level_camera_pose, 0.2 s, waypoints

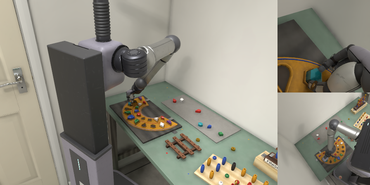R -47 728 1179, -3 100 -1, -56 -1 83, 12, tips 13 21 104, 13 53 105, 6 38 52, -8 36 46. Base. Camera 1527, 1 49 87, 100 -1 0
R488682545497600499444499583012t500500500i500500500m500500500r500500500 B500500500

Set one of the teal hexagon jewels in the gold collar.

R488682545497600501443498582000t501513497i502489496m500499501
